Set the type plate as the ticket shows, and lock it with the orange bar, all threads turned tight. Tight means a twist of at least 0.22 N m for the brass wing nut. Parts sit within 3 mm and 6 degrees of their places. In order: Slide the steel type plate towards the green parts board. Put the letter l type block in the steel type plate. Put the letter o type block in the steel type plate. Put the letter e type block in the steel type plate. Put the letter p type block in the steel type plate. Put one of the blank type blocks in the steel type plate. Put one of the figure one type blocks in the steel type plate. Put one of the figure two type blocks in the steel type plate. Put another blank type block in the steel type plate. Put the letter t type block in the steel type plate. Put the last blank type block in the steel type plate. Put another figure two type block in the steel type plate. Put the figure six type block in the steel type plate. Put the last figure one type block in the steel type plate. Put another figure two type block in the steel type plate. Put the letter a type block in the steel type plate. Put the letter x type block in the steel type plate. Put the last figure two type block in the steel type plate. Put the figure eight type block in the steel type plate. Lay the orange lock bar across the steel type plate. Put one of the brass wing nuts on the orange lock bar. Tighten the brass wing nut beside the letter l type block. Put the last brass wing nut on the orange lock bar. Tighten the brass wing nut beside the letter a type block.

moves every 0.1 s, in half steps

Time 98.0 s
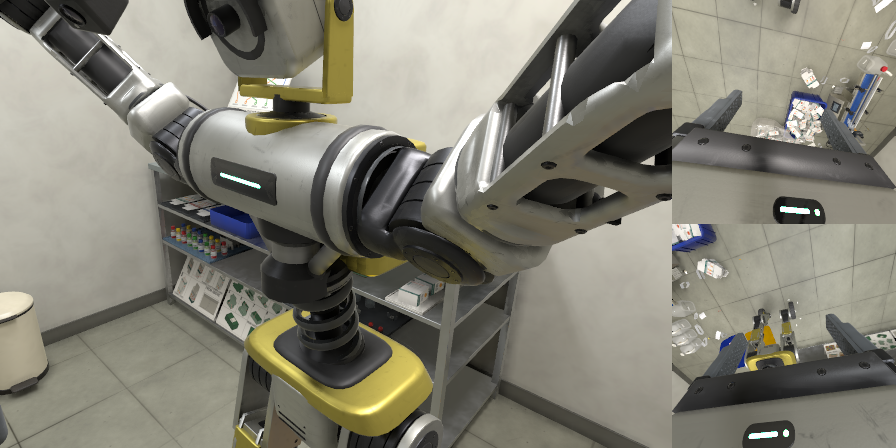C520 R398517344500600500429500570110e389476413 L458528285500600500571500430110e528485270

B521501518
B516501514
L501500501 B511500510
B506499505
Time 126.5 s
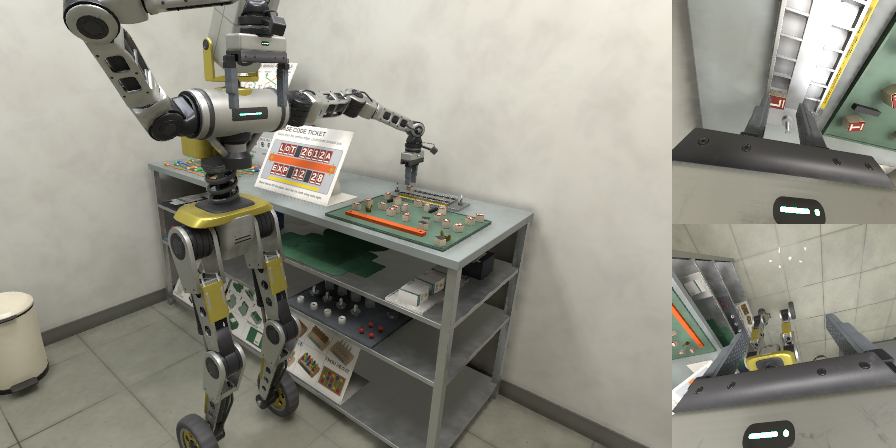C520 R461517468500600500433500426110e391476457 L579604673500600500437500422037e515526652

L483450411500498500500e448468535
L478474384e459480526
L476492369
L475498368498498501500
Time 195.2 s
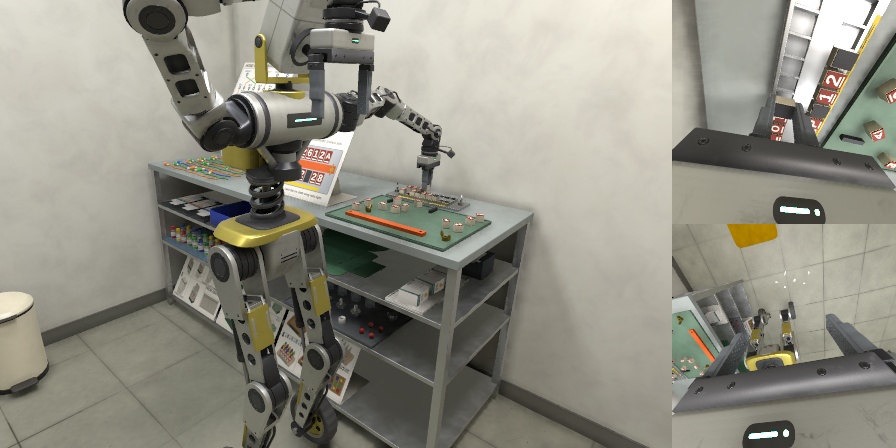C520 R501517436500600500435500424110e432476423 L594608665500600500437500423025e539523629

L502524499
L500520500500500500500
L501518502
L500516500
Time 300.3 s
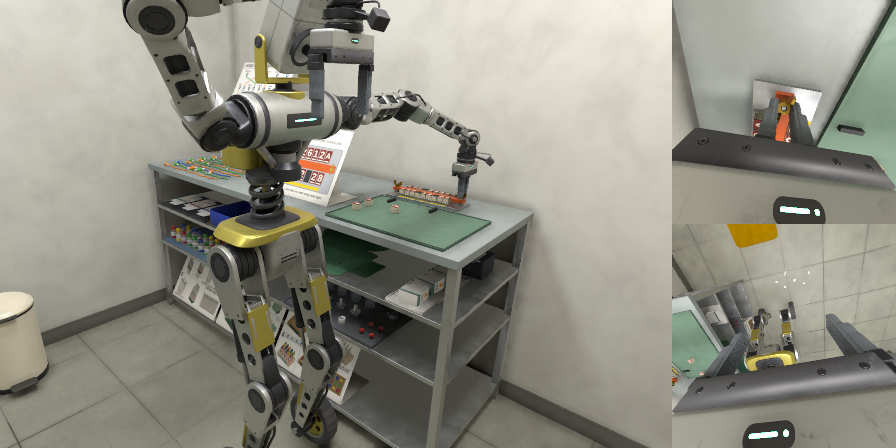C520 R501517436500600500435500424110e432476423 L621607634500600500433500426017e557524616

hold
hold
hold
L502498496
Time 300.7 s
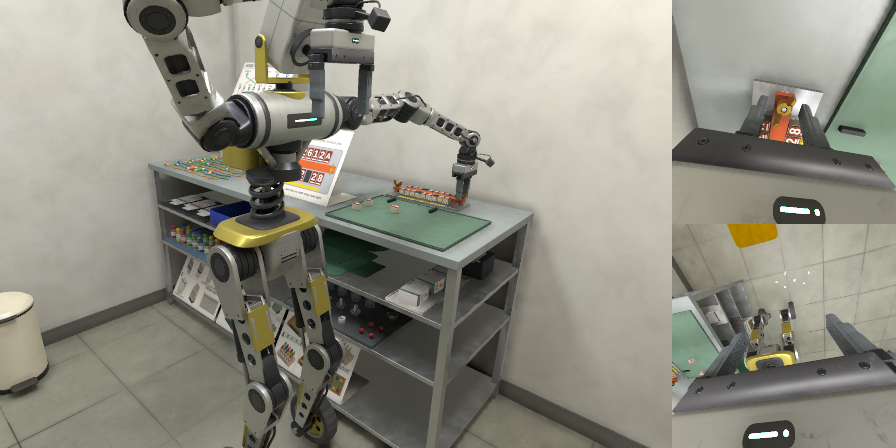C520 R501517436500600500435500424110e432476423 L621608634500600500433500426044e557525616

L509494477499498498500
L514490457499494498500
L506490451500490500500
L494496455500490500500
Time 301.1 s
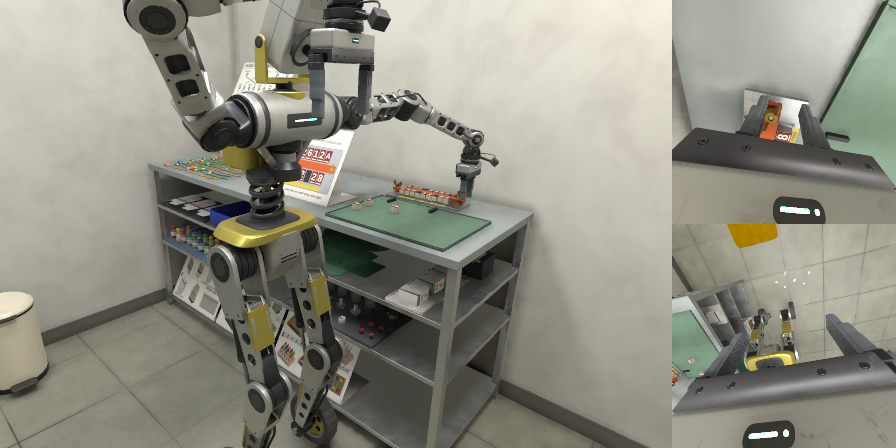C520 R501517436500600500435500424110e432476423 L623607627500600500436500423044e557523616

L476500471500490500500
L461500488500490500500
L451500507498490501500
L454500523498490501500
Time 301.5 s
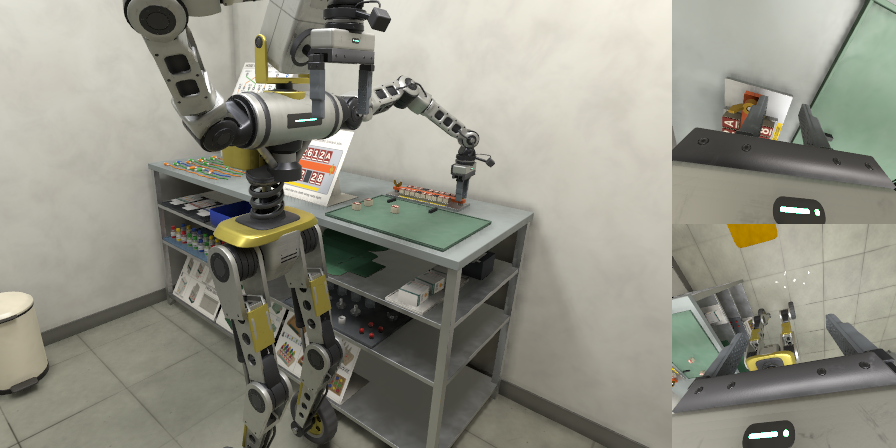C520 R501517436500600500435500424110e432476423 L616607624501600500442500419044e555513616

L466500537498492501500
L479500544501492502500
L503500541500490500500
L524502532500490500500
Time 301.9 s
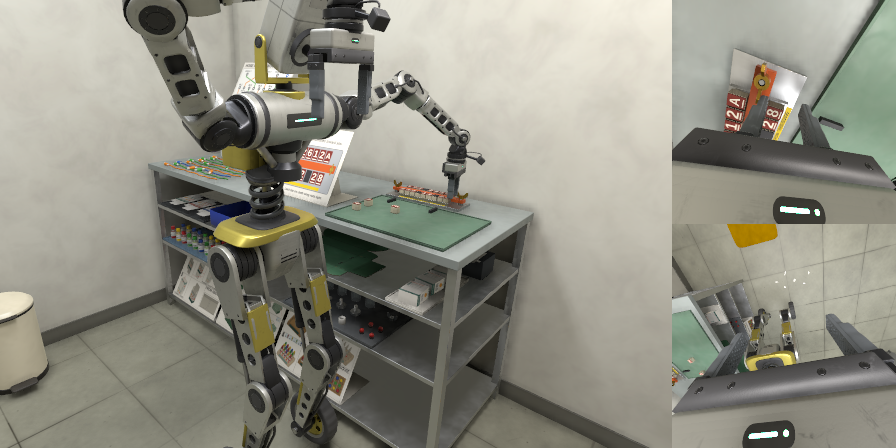C520 R501517436500600500435500424110e432476423 L612607631500600499447500415044e554511617

L540502516500490500500
L551502502501490502500
L551500483500490500500
L545502470502490499500
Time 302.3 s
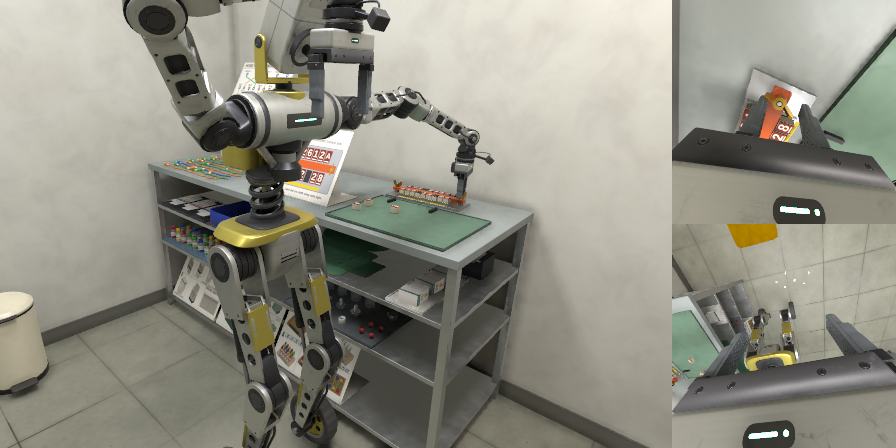C520 R501517436500600500435500424110e432476423 L621607632499600499454499411044e557523616

L531500459502490499500
L512500456502492499500
L492500462499492498500
L473500471499492498500
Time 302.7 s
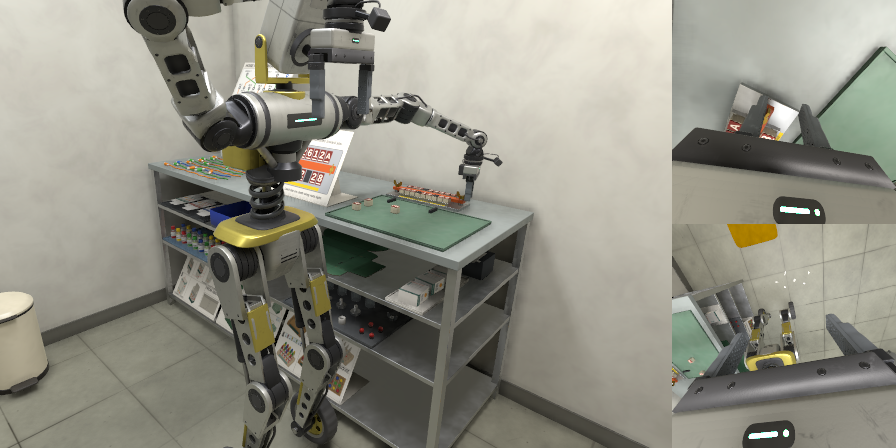C520 R501517436500600500435500424110e432476423 L624607624500600500460500408044e557525616

L456500488500490500500
L449500504498490501500
L452500524498490501500
L463500536498490501500
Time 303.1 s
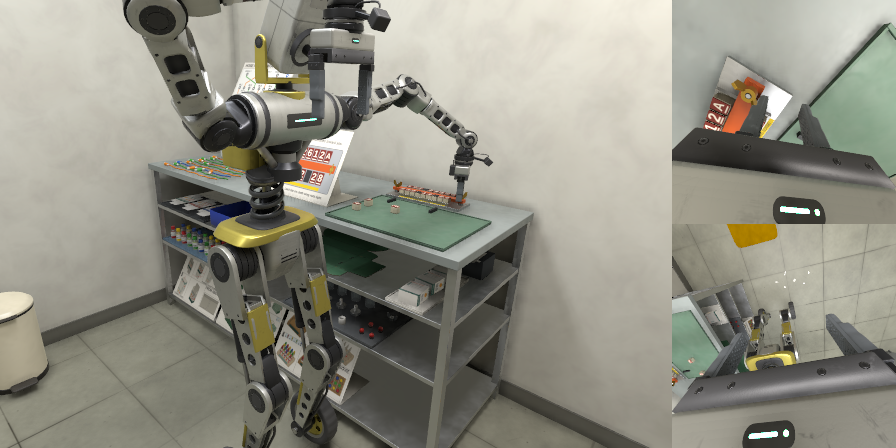C520 R501517436500600500435500424110e432476423 L614607624500600500466500406044e555512616

L487500540500490500500
L508500538500490500500
L530500530501492502500
L547500518501492502500
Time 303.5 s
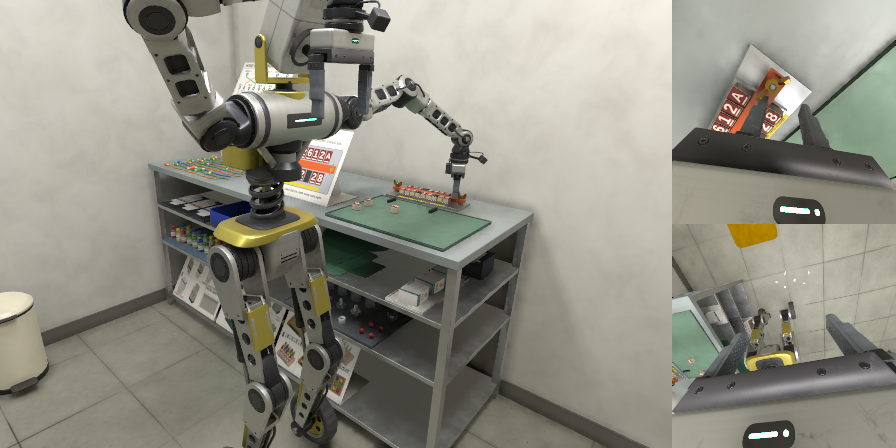C520 R501517436500600500435500424110e432476423 L614607631500600499472499404044e555515617

L555500501500490500500
L554500486502490499500
L542502473502490499500
L526502465500490500500
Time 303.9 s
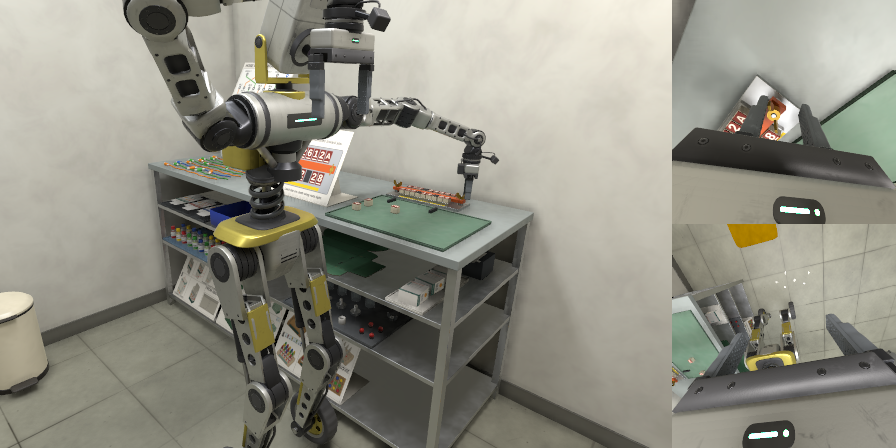C520 R501517436500600500435500424110e432476423 L625607630499600500480500402044e558531615

L506500461499490498500
L486500462499492498500
L466500471500492500500
L452500486500492500500
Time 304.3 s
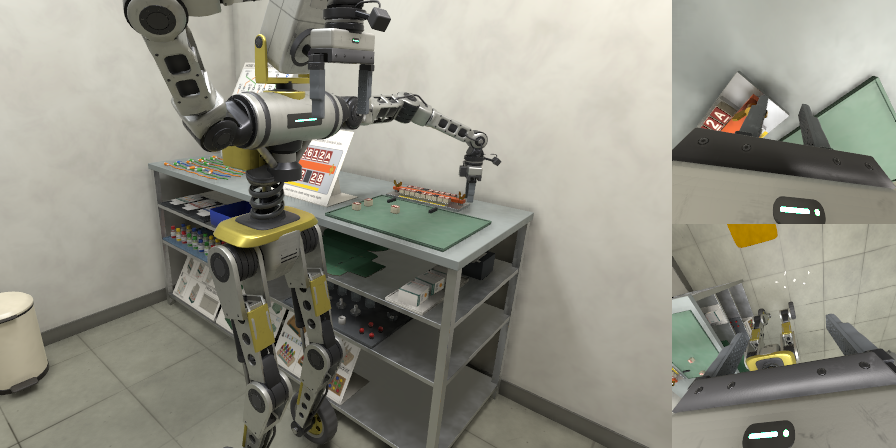C520 R501517436500600500435500424110e432476423 L623607623500600500487500401044e557524616

L448500507500490500500
L453500521498490501500
L470500533498492501500
L492500540
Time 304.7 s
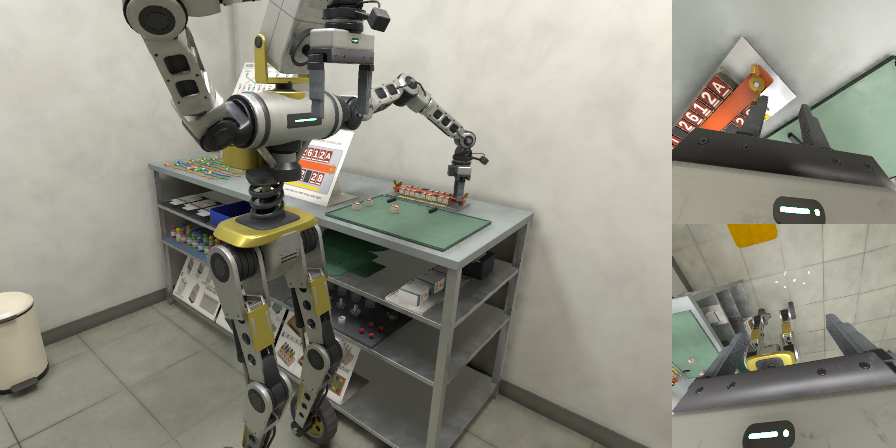C520 R501517436500600500435500424110e432476423 L614607626500600500493500400044e555512616

L515500540500498500500
L533500533
L547500518
L552500503
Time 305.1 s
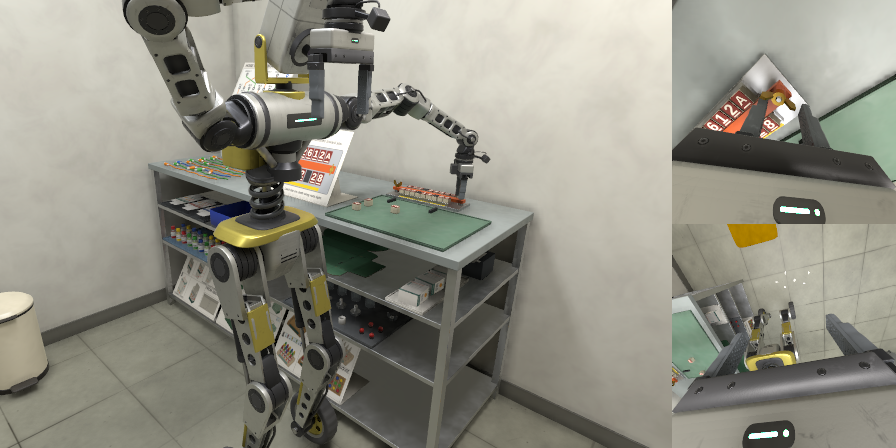C520 R501517436500600500435500424110e432476423 L620607632500600499494499400044e557522616

L547502487
L538504474
L524500475
L511500485
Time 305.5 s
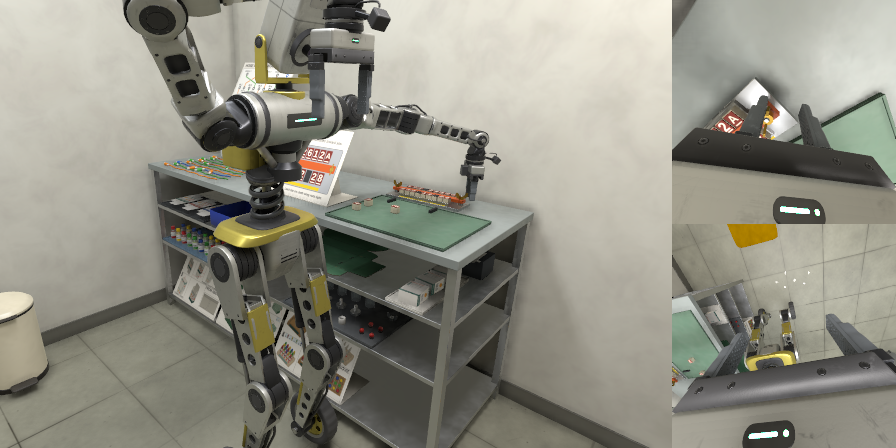C520 R501517436500600500435500424110e432476423 L627608629500600500495500400044e559536613

hold
hold
L496500483
L486500468
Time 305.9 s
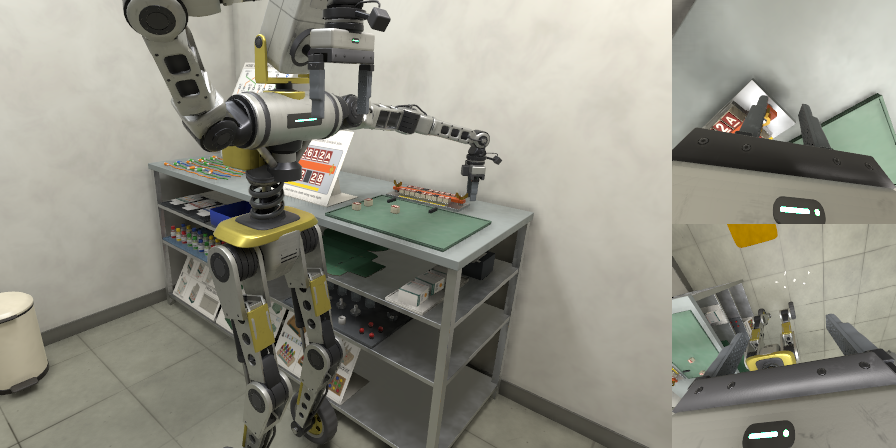C520 R501517436500600500435500424110e432476423 L628608627500600500494500400044e559535614

L469498466
L454500476
L445500497
L445500515
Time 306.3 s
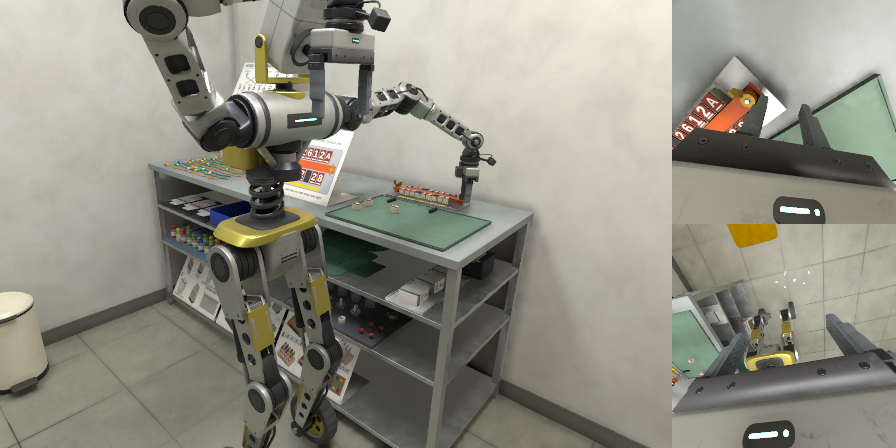C520 R501517436500600500435500424110e432476423 L619608622500600500494500400044e557517615

L462498532
L484498540
L509500539
L528500534
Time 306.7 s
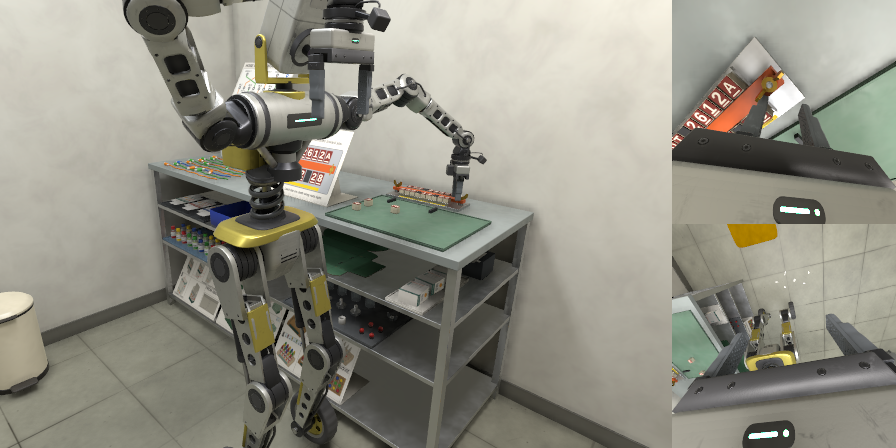C520 R501517436500600500435500424110e432476423 L615608629500600499494499400044e556514616

L545500517
L546502506
L526504509
L500506516
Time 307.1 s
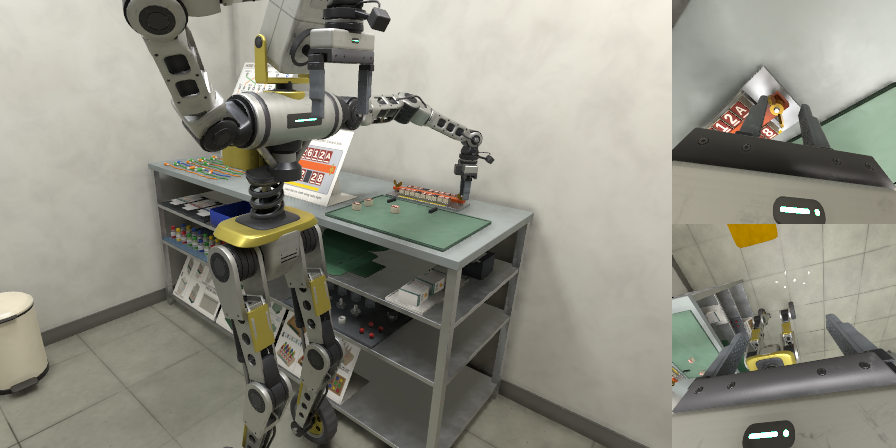C520 R501517436500600500435500424110e432476423 L622608632500600499494499400044e557527616

L490504513
L492504506
L498504501
hold
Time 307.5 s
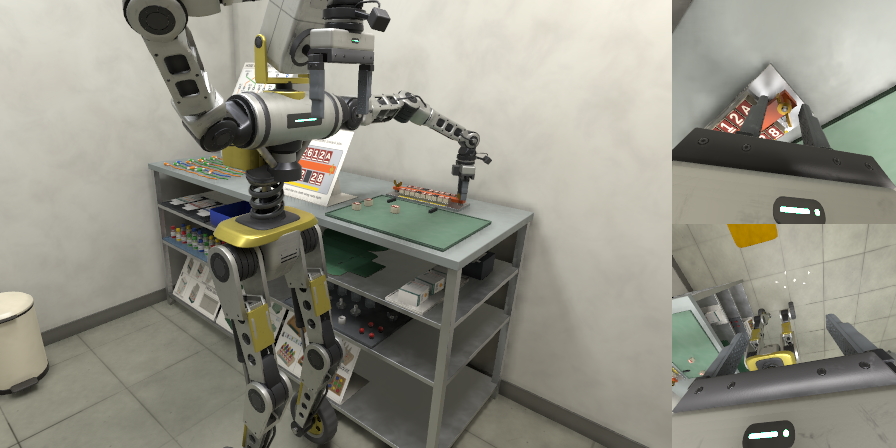C520 R501517436500600500435500424110e432476423 L621609634500600500494500400044e557526616

hold
hold
L499500498500500500465
hold
L500500500
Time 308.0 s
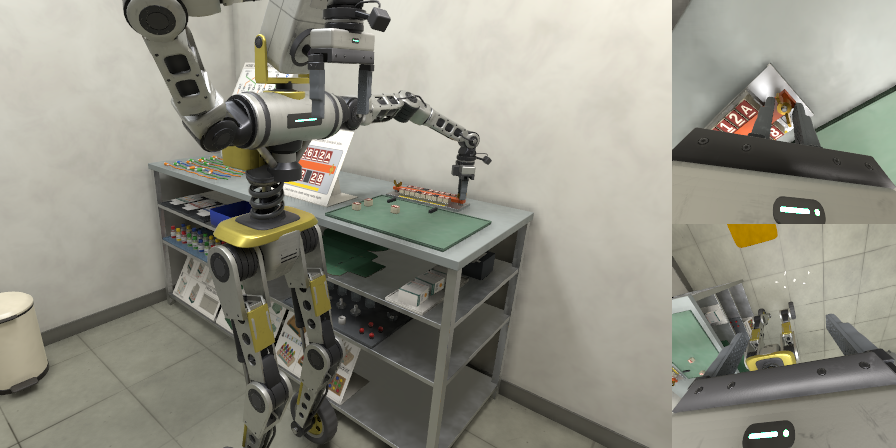C520 R501517436500600500435500424110e432476423 L621609634500600500494500400027e557525616

hold
hold
hold
L501500502500524500500
L503500500500566500500
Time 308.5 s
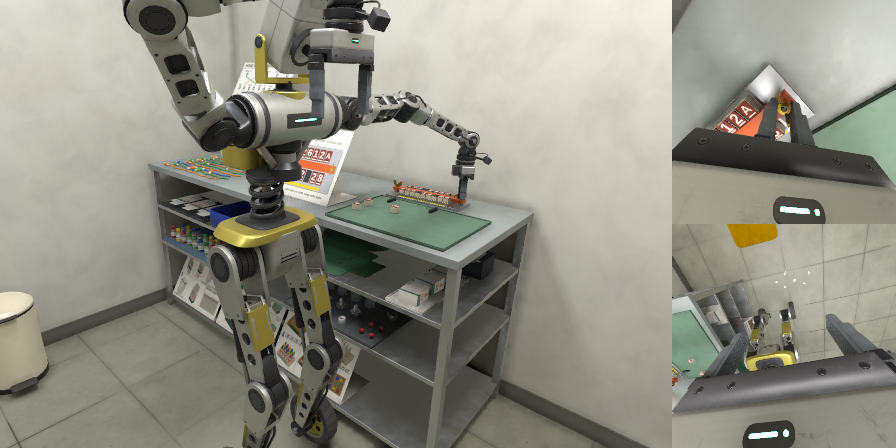C520 R501517436500600500435500424110e432476423 L621609634500600500488500401018e557526616

L503500500500598500500
L503500500500608500500
L503500500499610498500
L503500500499610498500
